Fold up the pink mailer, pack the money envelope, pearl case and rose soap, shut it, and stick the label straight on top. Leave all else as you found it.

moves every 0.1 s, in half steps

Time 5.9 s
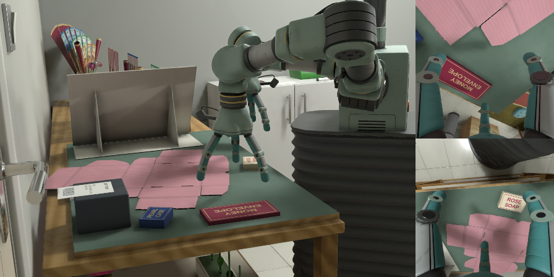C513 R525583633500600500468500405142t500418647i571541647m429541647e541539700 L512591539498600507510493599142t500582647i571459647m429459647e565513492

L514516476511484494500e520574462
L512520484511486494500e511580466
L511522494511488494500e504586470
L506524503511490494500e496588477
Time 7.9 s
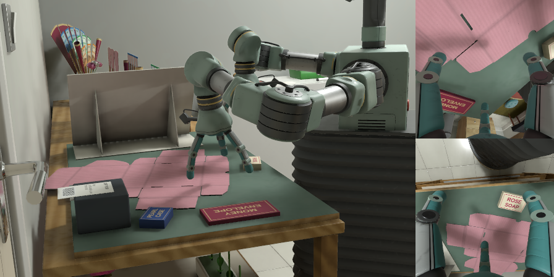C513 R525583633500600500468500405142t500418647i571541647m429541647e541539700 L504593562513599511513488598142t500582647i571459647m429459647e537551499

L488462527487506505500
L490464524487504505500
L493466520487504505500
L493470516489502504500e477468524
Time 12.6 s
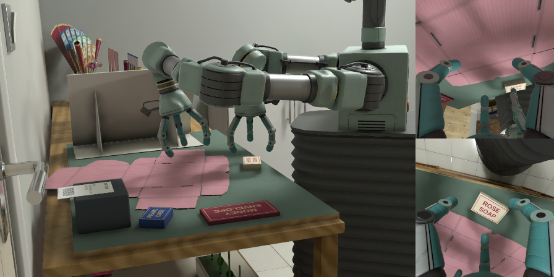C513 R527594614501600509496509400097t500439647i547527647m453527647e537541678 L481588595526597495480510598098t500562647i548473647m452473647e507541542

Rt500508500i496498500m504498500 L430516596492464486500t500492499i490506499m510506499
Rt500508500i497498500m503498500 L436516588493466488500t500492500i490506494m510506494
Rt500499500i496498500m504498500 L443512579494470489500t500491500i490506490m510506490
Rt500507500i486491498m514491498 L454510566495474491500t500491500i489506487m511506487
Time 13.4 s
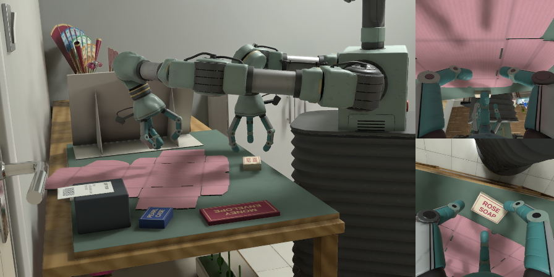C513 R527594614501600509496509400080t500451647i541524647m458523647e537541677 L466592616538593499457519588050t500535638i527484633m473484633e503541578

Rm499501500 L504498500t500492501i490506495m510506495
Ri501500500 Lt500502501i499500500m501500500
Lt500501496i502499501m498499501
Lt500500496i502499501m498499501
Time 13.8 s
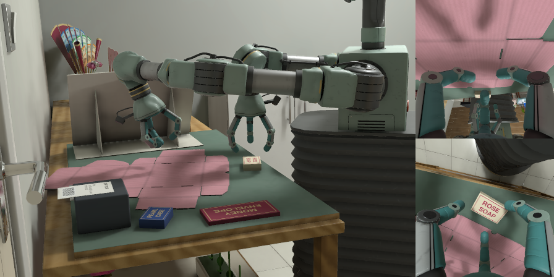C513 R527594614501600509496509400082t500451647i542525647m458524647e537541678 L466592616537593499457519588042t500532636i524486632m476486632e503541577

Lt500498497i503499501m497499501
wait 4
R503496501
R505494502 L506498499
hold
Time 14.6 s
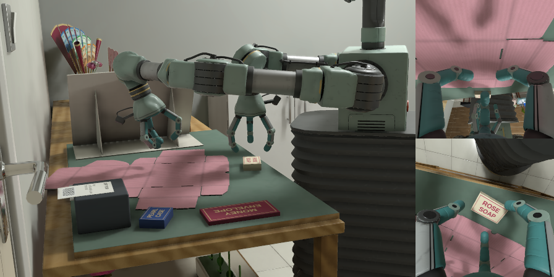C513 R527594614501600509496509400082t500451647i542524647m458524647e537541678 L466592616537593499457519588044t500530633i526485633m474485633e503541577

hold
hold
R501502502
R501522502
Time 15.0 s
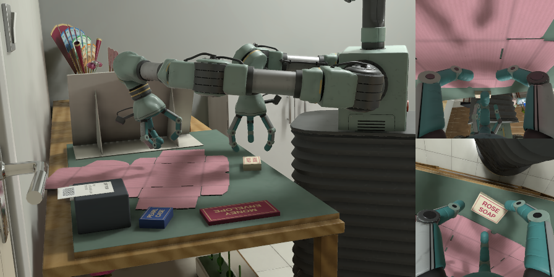C513 R527594614501600509496509400082t500451647i542524647m458524647e537541678 L466592616537593499457519588044t500530633i526485633m474485633e503541577

R502546504
R504564503
R504568503
R504548503
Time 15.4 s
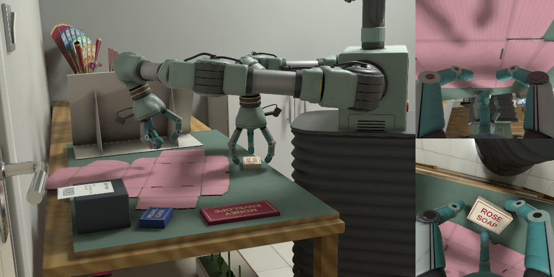C513 R527604614501600509496509400082t500451647i542524647m458524647e536547678 L466592616537593499457519588044t500530633i526485633m474485633e503541577

R503524501
R503506501
hold
hold
Rt500504500i496498500m504499500
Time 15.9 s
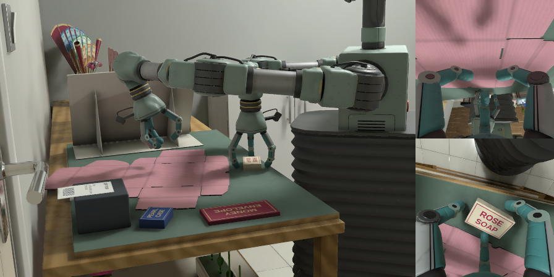C513 R527606614501600509496509400082t500451647i542524647m458524647e536550678 L466592616537593499457519588044t500530633i526485633m474485633e503541577

Rt500505500m505498500
Rt500505499
Rt500505496i496497498m505498499
Rt500505495i496497497
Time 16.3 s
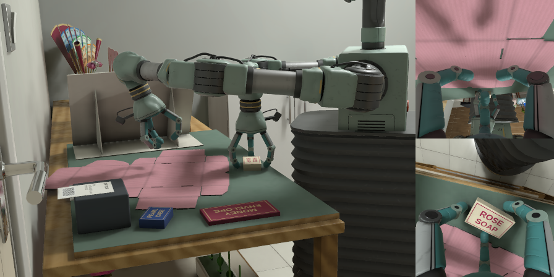C513 R527606614501600508496508400073t500457645i539522646m459523646e536550678 L466592616537593499457519588044t500530633i526485633m474485633e503541577

Rt500505494i495497494m505498497
Rt500505494i496498494m506497494
Rt500505494i496498494m505497494
Ri496498494m504497494
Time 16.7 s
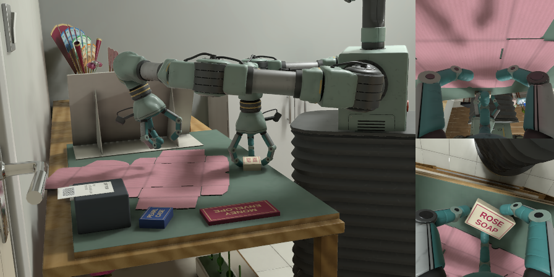C513 R528607614501600509496509400059t500464638i532519639m467519641e536550678 L466592616537593499457519588044t500530633i526485633m474485633e503541577

Ri496498494m504498494
Ri500500501m500500501
Rt500500503i497499500m503499500
Rt500502504i493496499m508496499
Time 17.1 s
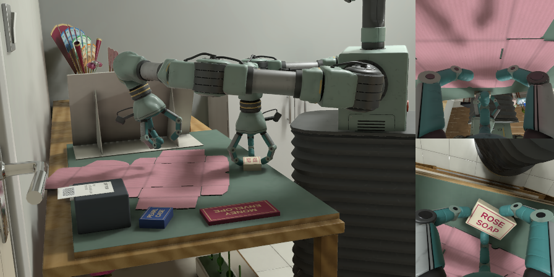C513 R528607614501600509496509400057t500465637i531518637m467519639e536550678 L466592616537593499457519588044t500530633i526485633m474485633e503541577

Rt500505502i488494496m512493496
Rt500506500i489494496m512494496
Rt500506498
hold
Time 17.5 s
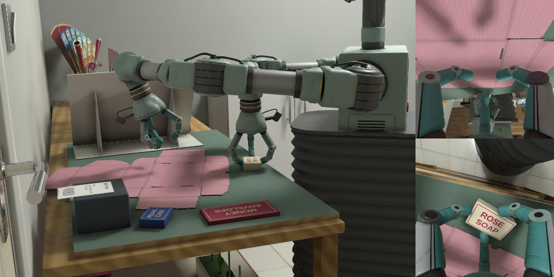C513 R528606614501600509496509400053t500466640i530516637m469517638e536550678 L466592616537593499457519588044t500530633i526485633m474485633e503541577

Rt500506498
hold
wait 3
R503494501
R501478502
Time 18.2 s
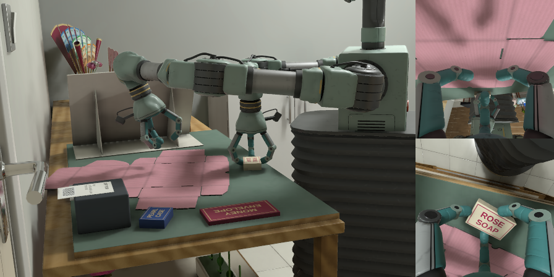C513 R528606614501600509496509400053t500466639i530516637m469517638e536550678 L466592616537593499457519588044t500530633i526485633m474485633e503541577

R501460502
R501444502
R503442501
R503454501
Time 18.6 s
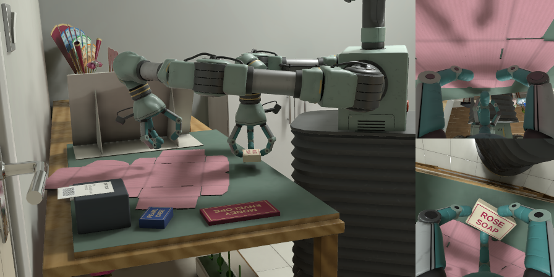C513 R527599614501600509496509400053t500466640i530516637m469517638e537545678 L466592616537593499457519588044t500530633i526485633m474485633e503541577

hold
hold
Rt500507498i489496497
hold
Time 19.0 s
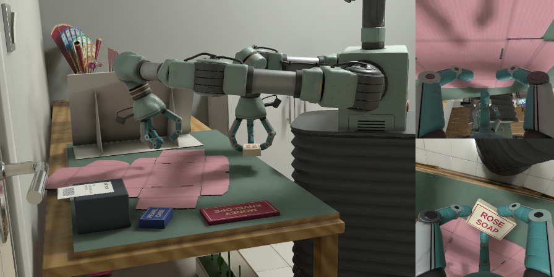C513 R527596614501600509496509400053t500466640i530516637m469517638e537542678 L466592616537593499457519588044t500530633i526485633m474485633e503541577

hold
R493498545
R481498590501496502500
R471500630500494500500e516504621
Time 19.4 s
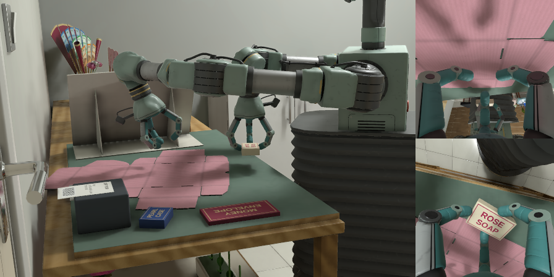C513 R526596619501600509496509400053t500466640i530516637m469517638e537542683 L466592616537593499457518588044t500530633i526485633m474485633e503541577

R471500642500492500500
R472500643500492500500
R473498641500492500500
R473498641500492500500
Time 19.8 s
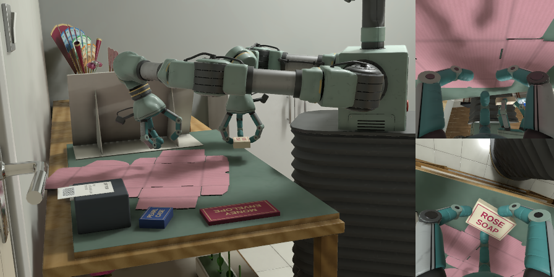C513 R521597643500600509501509400053t500466640i530516637m469517638e542542704 L466592616537593499457519588044t500530633i526485633m474485633e503541577

R471498642500492500500t500507497m511496497
R471500642500492500500
R471500642501492502500
R470498640501492502500
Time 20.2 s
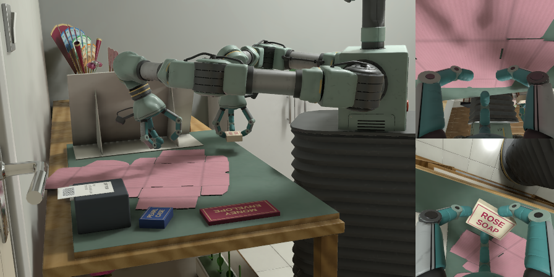C513 R516597666500600508506508401053t500467639i530517637m469518639e551540722 L466592616537593499457519588044t500530633i526485633m474485633e503541577

R470498640501494502500
R470498640500494500500
R472500639500494500500
R472504632500492500500
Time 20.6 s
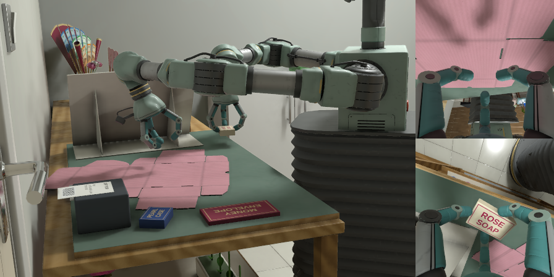C513 R511598689499600508510508401053t500467639i530517637m469518639e561539734 L466592616537593499457519588044t500530633i526485633m474485633e503541577

R475510621
R482528588503494501500
R489542554
R496544523
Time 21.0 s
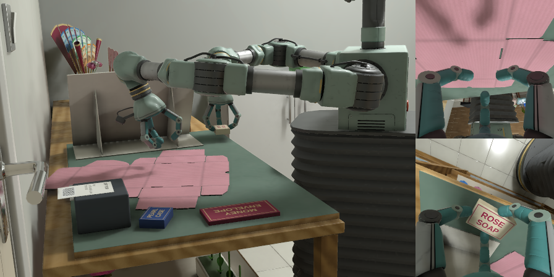C513 R507602705499600508513508401053t500467639i530517637m469518639e566541740 L466592616537593499457519588044t500530633i526485633m474485633e503541577

R500534509
R503520501
hold
R502500499
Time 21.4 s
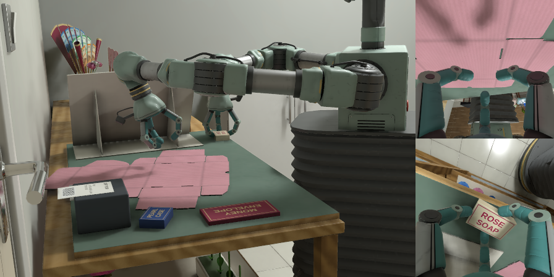C513 R507606707499600509513509401053t500467639i530517637m469518639e566544741 L466592616537593499457519588044t500530633i526485633m474485633e503541577

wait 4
R501498497
hold
hold
Rt500504499i495498499m506498499
Rt500500501i499500500m501500500
Rt500498502i501501502m499501502
Rt500498503i502501504m498501504
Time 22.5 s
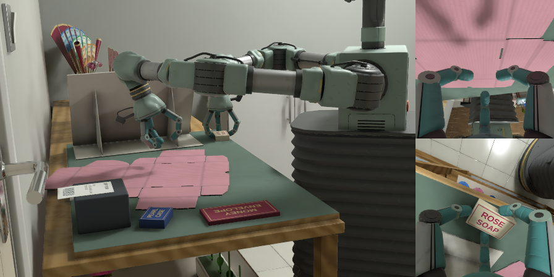C513 R507606707499600509513509401057t500465641i531518639m467519640e566544740 L466592616537593499457519588044t500530633i526485633m474485633e503541577

Rt500498504i503502505m497502505
Rt500495506i505503508m495503506
Rt500494504i504503505m497502503
Ri503502503m498501502
Rt500496500
Rm498502501
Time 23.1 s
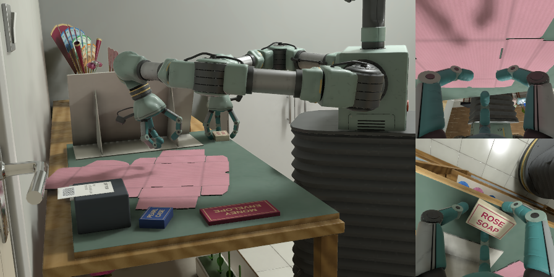C513 R507606706499600509513509401070t500457647i538522647m463521646e566544740 L466592616537593499457519588044t500530633i526485633m474485633e503541577

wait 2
Rm497502501
hold
R502486499
R502464499m496503501
R502440499m498502500
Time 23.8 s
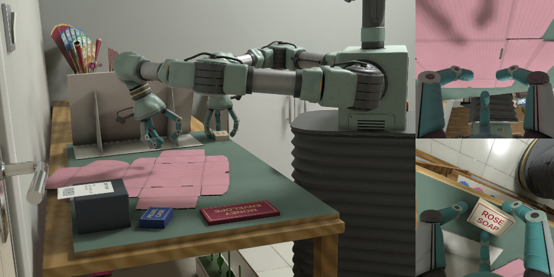C513 R507604707499600509513509401073t500456647i538522647m460523647e566543740 L466592616537593499457519588044t500530633i526485633m474485633e503541577

R502424499m501500499
R504434498 L506496499
R502456499m501499500
hold
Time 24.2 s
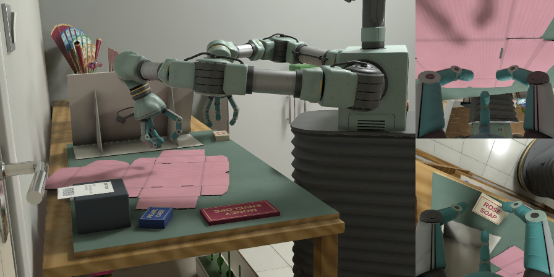C513 R507594706499600509513509401072t500456647i538522647m462522647e567536740 L466592616537593499457519588044t500530633i526485633m474485633e503541577

R502494499
hold
hold
R503500455498494501500t500506493i493496490m507496490 L504516498
R504502411497490504500t500510489i490494486m510494486 L504532498
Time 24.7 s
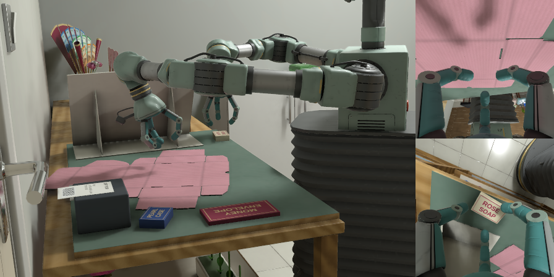C513 R507594706499600509513509401067t500458645i535521645m464521645e566536739 L466592616537593499457519588044t500530633i526485633m474485633e502541577

R503504373497486504500t500511488i491495488m509494488 L504548498
R503504361497484504500t500508495i499499500m501499500 L503548496500498500500
R504504358497484504500t500506499i493496499m507496499 L504534495
R505506360497484504500t500496502i498499498m502499498 L504516498
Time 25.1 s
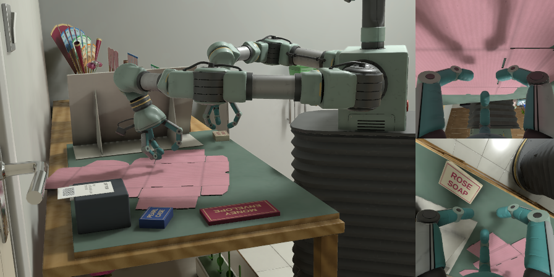C513 R507595681496600507523508403043t500471636i525515635m474515635e558537731 L466601616537593499456519588044t500530633i526485633m474485633e502546576

R505506360496484505500t500497498
R503506361496484505500t500500497i499500497m501500497
R503504361496484505500i501501499m499501499
R503504361497484504500
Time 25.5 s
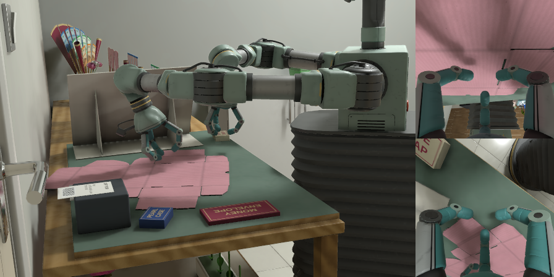C513 R507597658493600505532507405043t500470633i525515632m475515632e548539717 L466601616537593499456519588044t500530633i526485633m474485633e502546576

R504506363497484504500i502501501
R504506363496484505500
R504506363496486505500
R504504363496484505500
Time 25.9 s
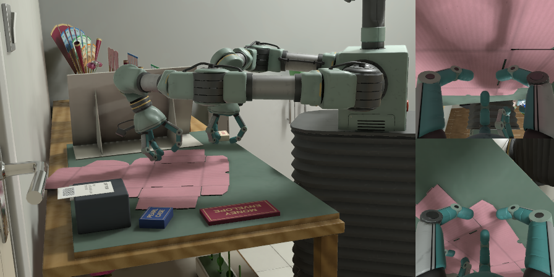C513 R507598635491600503540506408045t500470633i526515633m474515632e541540700 L466601616537593499456519588044t500530633i526485633m474485633e502546576

R505506367498486505500
R504510379498486505500
R504524411497490504500e486528421
R503534443e492536452
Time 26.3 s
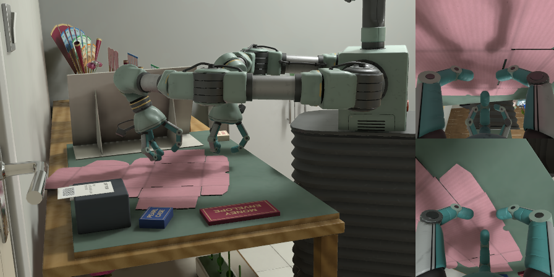C513 R507600618488599502546507411045t500470633i526515633m474515632e537542683 L466601616537593499456519588044t500530633i526485633m474485633e502546576

R504530475498496501500e496534480
R502516492
hold
hold
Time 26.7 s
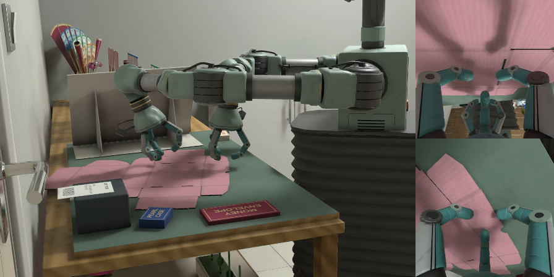C513 R507604614488599501547506412045t500470633i526515633m474515632e537545680 L466601616537593499456519588044t500530633i526485633m474485633e502546576

hold
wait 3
R502496504
hold
hold
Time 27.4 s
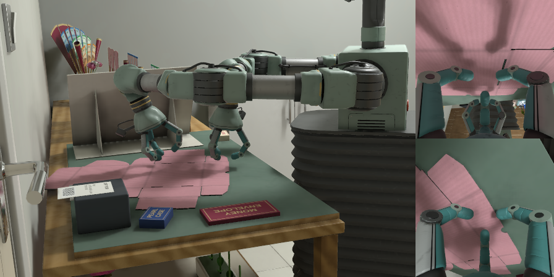C513 R507604615488599501547506412045t500470633i526515633m474515632e537545680 L466601616537593499456519588044t500530633i526485633m474485633e502546576

hold
L506516499
L507534501
L507544501
L505540502
